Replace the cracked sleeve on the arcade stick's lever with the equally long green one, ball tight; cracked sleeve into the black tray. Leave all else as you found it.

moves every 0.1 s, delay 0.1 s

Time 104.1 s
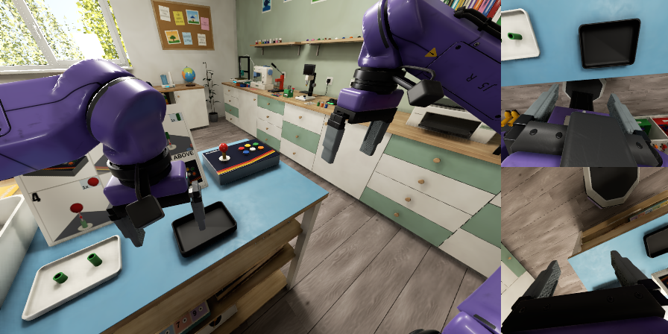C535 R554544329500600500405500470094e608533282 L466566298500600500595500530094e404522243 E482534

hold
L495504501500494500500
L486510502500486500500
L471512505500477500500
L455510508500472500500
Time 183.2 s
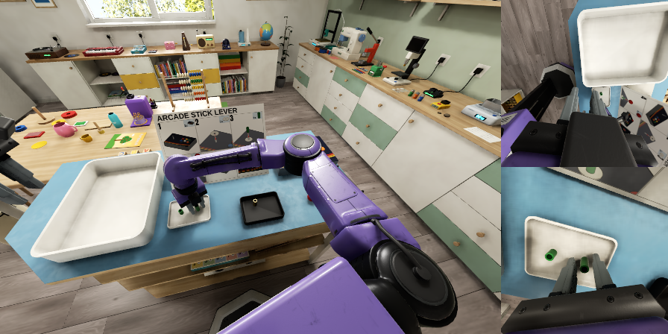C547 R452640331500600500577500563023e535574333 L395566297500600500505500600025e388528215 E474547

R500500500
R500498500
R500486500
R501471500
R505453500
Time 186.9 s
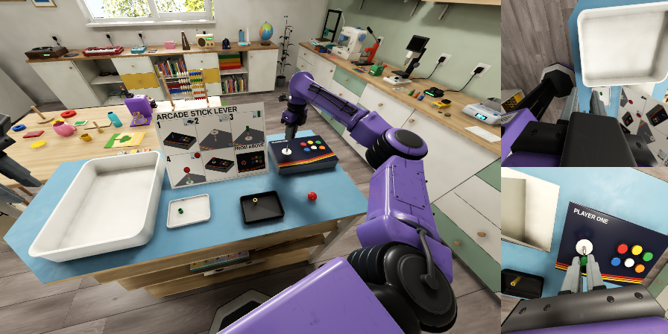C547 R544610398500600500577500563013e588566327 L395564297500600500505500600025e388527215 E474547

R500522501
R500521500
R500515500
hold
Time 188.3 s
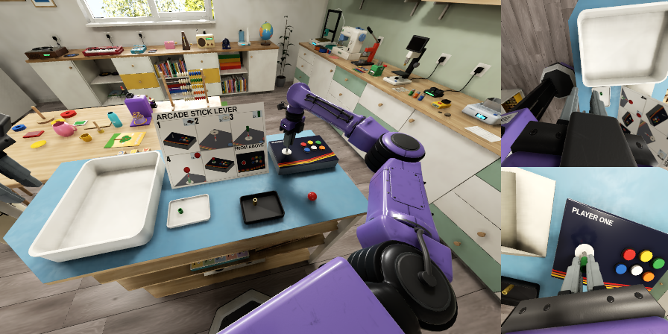C547 R544619398500600500577500563013e589569327 L395565297500600500505500600025e388527215 E474547

R500508500
R500508500
R500507500
R500507500
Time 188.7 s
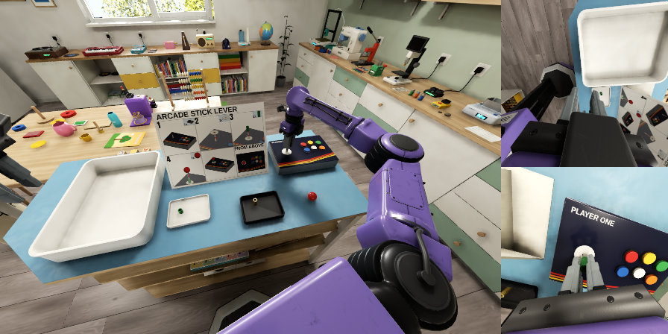C547 R544621398500600500577500563013e589569327 L395565297500600500505500600025e388527215 E474547

R500507500
R500508500
R500508500
R500508500
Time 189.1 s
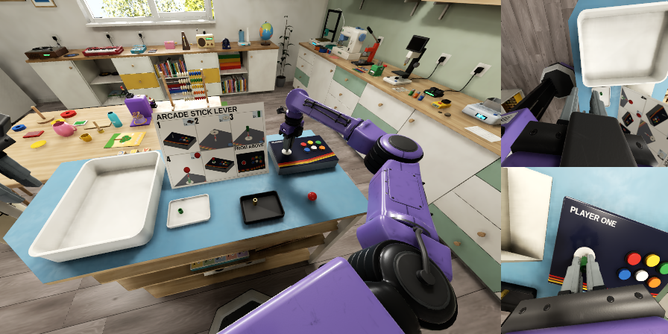C547 R544624398500600500577500563013e589570327 L395565297500600500505500600025e388527215 E474547

R500508500
R500508500
R500507500
hold
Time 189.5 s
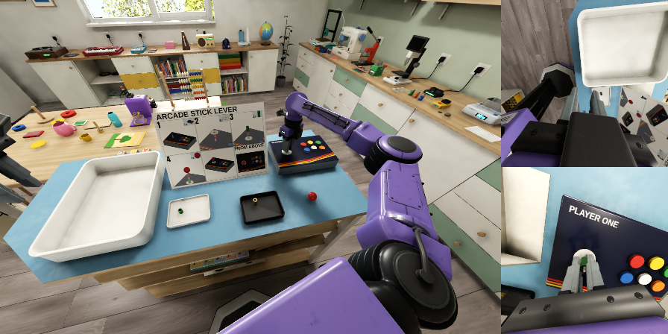C547 R544626398500600500577500563013e589571327 L395565297500600500505500600025e388527215 E474547

hold
hold
R500501501
R500501500
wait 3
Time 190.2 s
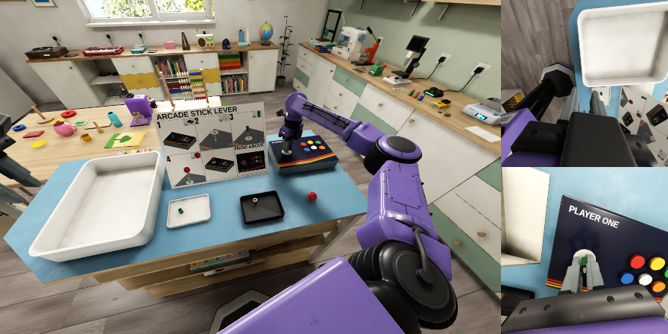C547 R544626398500600500577500563013e589571327 L395565297500600500505500600025e388527215 E474547

hold
R500501500500500500519
hold
R500500500
hold
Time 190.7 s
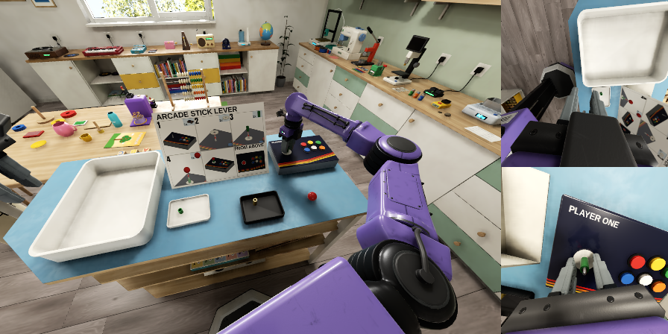C547 R544627398500600500577500563032e589571327 L395565297500600500505500600025e388527215 E474547

hold
R500489500
R500476499500500500503
R502463493
R505456483500501500504
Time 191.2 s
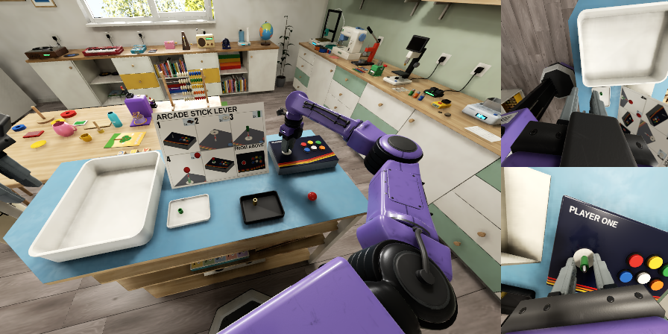C547 R544624398500600500577500563035e589570327 L395564297500600500505500600025e388527215 E474547

R510465467500502500500
R516483452500502500504
R520500441499502500500
R521510435499502500504
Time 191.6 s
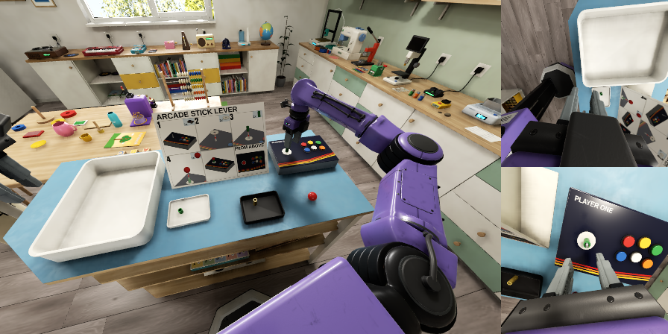C547 R546613392500600501578500562044e596566323 L395565297500600500505500600025e389527215 E474547

R521514433499503500500
R521515432499503500504
R521515431
R521515431498502500504
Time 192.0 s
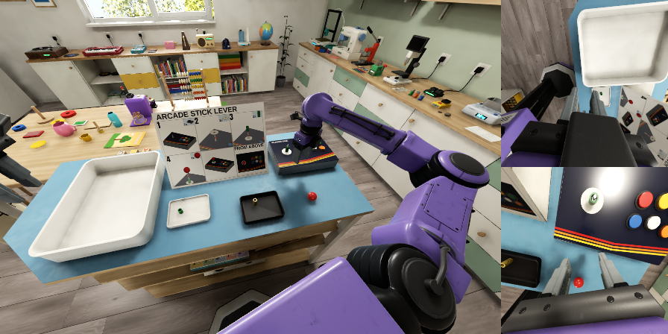C547 R552616373500600501580499560052e611570309 L395564297500600500505500600025e388527215 E474547

R520516435498502500500
R518518441499502500500e525513450
R514522454499502500500
R509526470
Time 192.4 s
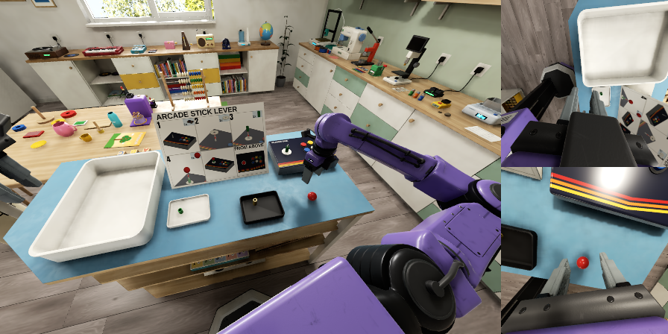C547 R559621350500600501581500558055e621576293 L395564297500600500505500600025e388527215 E474547

R505522484
hold
R501507497
hold
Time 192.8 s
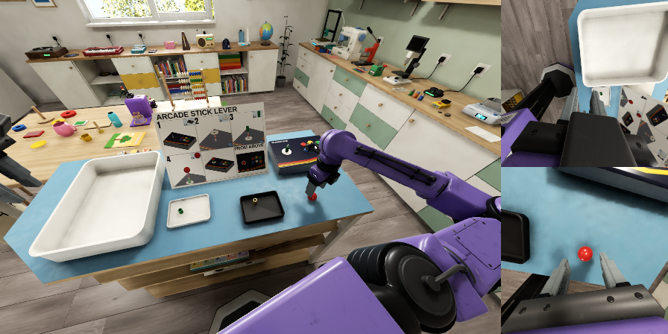C547 R562628342500600500582500557055e624577286 L395565297500600500505500600025e388527215 E474547

hold
hold
R501509501500500500497
R501518501
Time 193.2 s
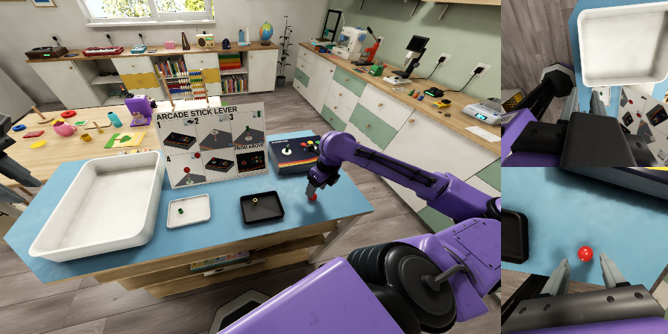C547 R562628342500600500582500557055e624577286 L395565297500600500505500600025e388527215 E474547

R502527501
R501531500
R501529500
R500524499
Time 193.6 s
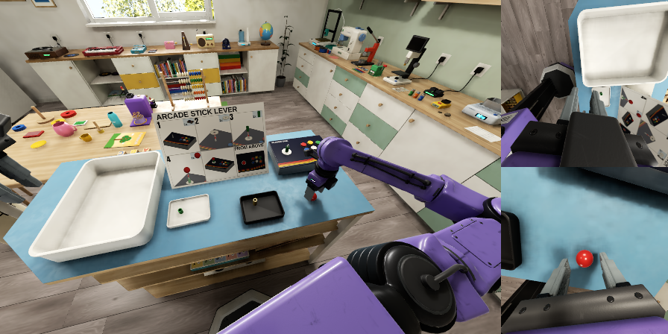C547 R562635342500600500582500557055e624577286 L395565297500600500505500600025e388527215 E474547

R500515500500500500496
hold
hold
hold
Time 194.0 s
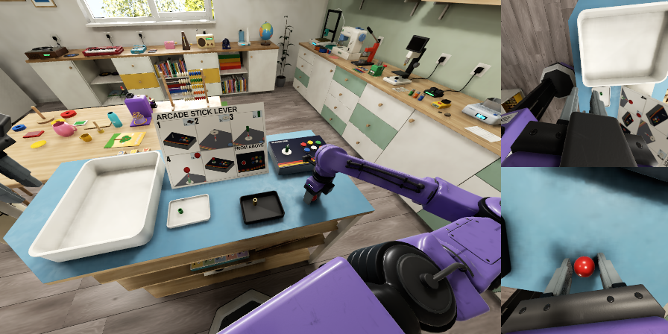C547 R562641342500600500582500557048e624578286 L395565297500600500505500600025e388527215 E474547

hold
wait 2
R500500500500500500460
R500500500500500500460
R500500500500500500466
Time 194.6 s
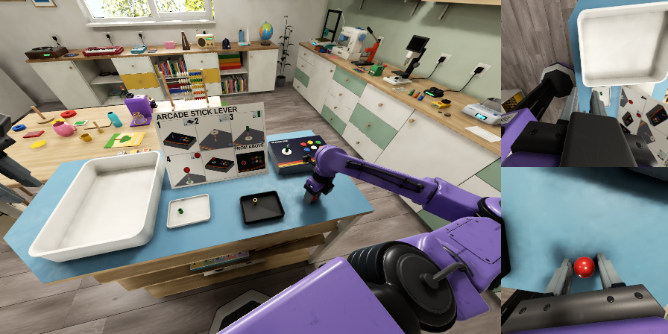C547 R562642342500600500582500557034e624578286 L395565297500600500505500600025e388527215 E474547

hold
R500492500
R500477500500499500500
R499459502500498500500
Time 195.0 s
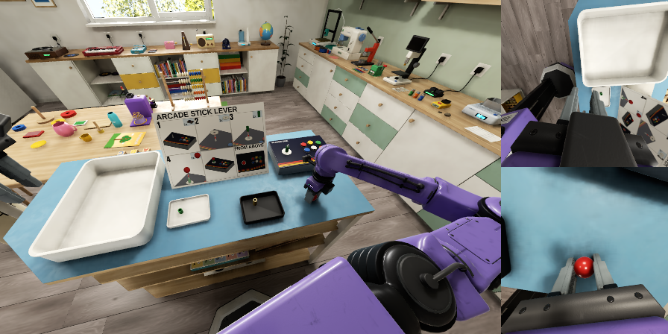C547 R562641342500600500582500557033e624578286 L395565297500600500505500600025e388527215 E474547

R498444506500497500500
R494440517500495500500
R489446533500494499500
R483457549500494499500
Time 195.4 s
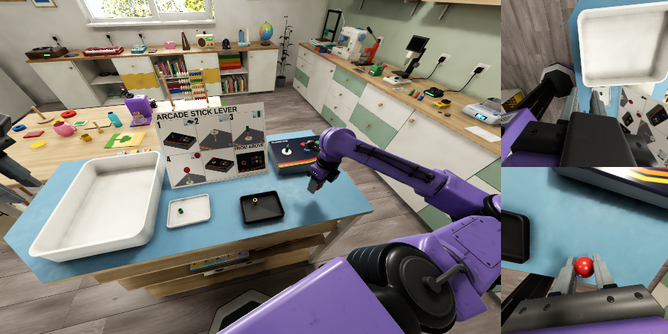C547 R561624345500600500580500560033e623577287 L395565297500600500505500600025e388527215 E474547

R479468561500494500500
R477476567500494500500
R477480569501494500500
R477481570501494500500
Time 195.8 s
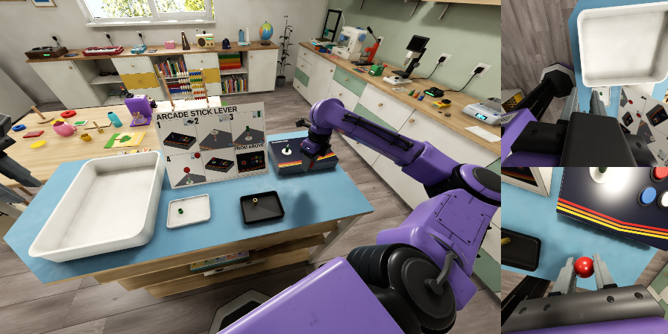C547 R555614363500600499576501565033e616572303 L395565297500600500505500600025e388527215 E474547

R476482570502494500500
R477484569502494500500e451489542
R478487566502494500500
R482497554
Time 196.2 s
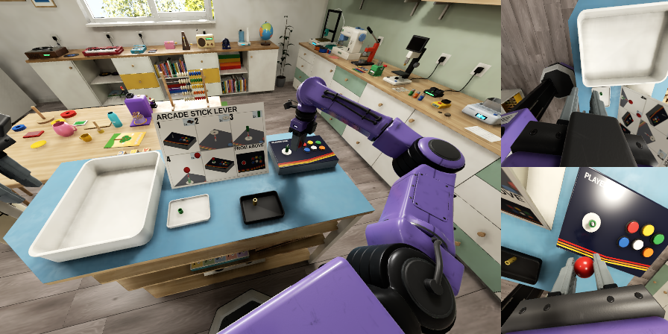C547 R548608385500600499571500570033e601566319 L395565297500600500505500600025e388527215 E474547

R487510538501497500500
R493516522501498500500
hold
hold
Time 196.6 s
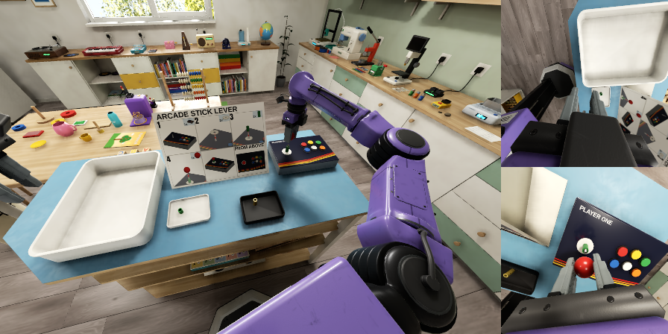C547 R544610397500600499569500573033e589566327 L395565297500600500505500600025e389527215 E474547

R500503501
hold
hold
hold
R500501500
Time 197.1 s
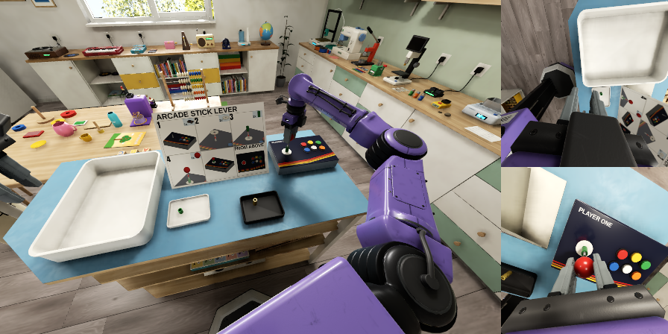C547 R544612398500600500569500573033e588566327 L395564297500600500505500600025e388527215 E474547

R500503500
R500505500
R500507500
R500508500
R500508500
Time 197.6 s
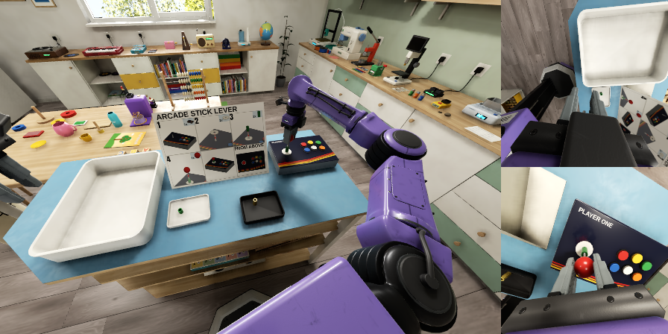C547 R544613398500600500569500573033e588567327 L395564297500600500505500600025e388527215 E474547

R500508500
R500507500
R500507500
R500508500
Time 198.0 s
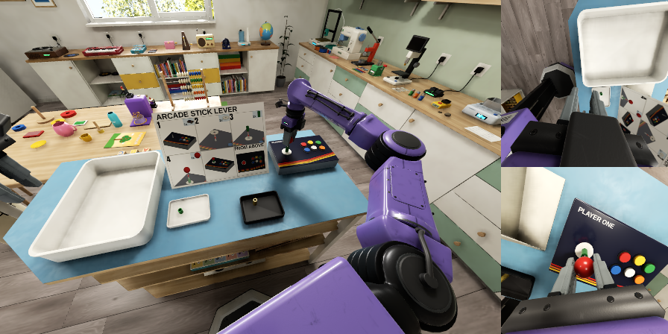C547 R544616398500600500569500573033e589567327 L395564297500600500505500600025e388527215 E474547

R500508499
R500508499
R500507500
R500507500
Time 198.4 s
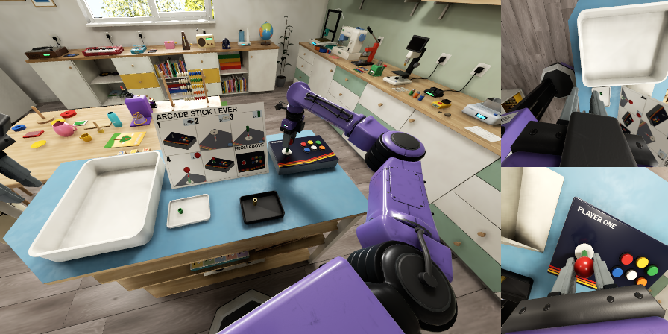C547 R544618398500600500569500573033e589568327 L395564297500600500505500600025e388527215 E474547

R500507500
hold
R500505500501500500500
R500500500500500500500
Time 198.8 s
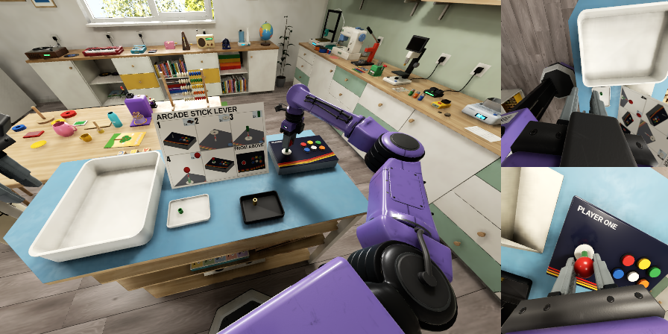C547 R544620398500600500568500573033e589569328 L395564297500600500505500600025e388527215 E474547

hold
hold
hold
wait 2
R500500500500524500500
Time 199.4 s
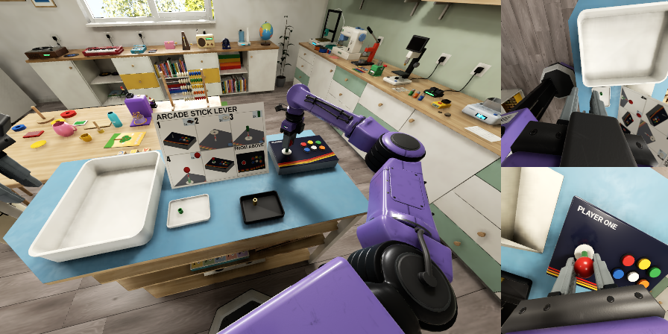C547 R544619398500600500568500573033e589568327 L395564297500600500505500600025e388527215 E474547

R499501500500548500500
R499501500500567500500
R499501500500575500500e500494499
R499501500500577500500
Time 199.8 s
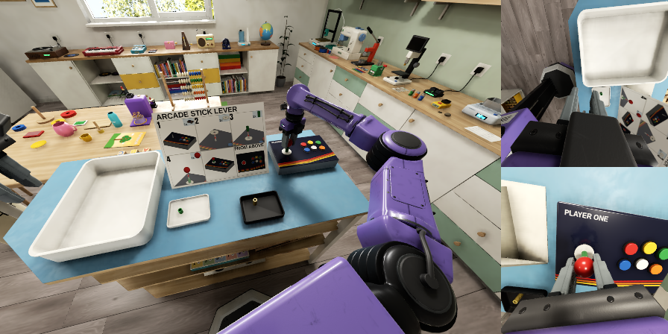C547 R544620398500600500591500542033e589567327 L395564297500600500505500600025e388527215 E474547

R499502500500578500500
R499502500500579500500
R499502500500579500500e499492499
R499502500500579500500
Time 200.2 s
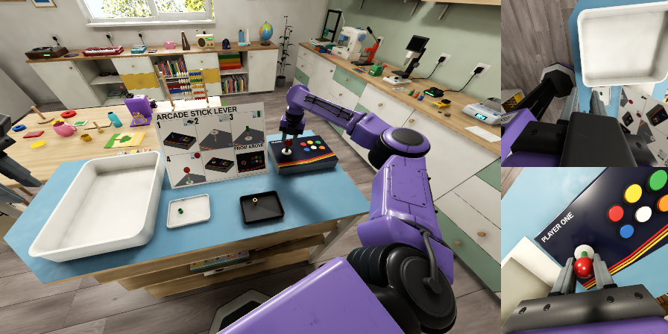C547 R544620398500600500592500460033e589565327 L395564297500600500505500600025e388527215 E474547

R499502500500579500500
R499502500500579500500e499493499
R499502500500579500500
R499502500500579500500
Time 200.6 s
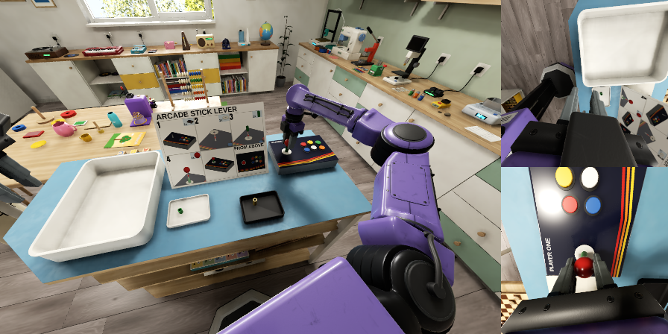C547 R544619398500600500530500405033e588561327 L395564297500600500505500600025e388527215 E474547

R499502501500579500500e498493499
R499502501500579500500
R499502501500580500500
R499502501500580500500
